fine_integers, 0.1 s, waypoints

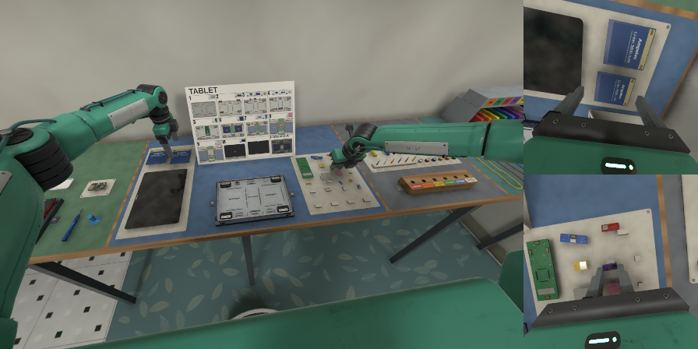R 644 -393 8, 34 1 -94, 3 -100 0, 25. L 797 258 65, -1 0 -100, 100 -1 -1, 98. Base. Camera 132 -12 573, 67 -10 -74, -14 -99 0
64378,-39292,777,-30878,-438,-5448,2534,79651,25779,6459,-22252,-22057,88,9800,0,0,0

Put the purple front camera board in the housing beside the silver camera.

64381,-39223,1091,-30880,-457,-5477,2344,79646,25782,6422,-22111,-22222,117,9800,50,-38,3
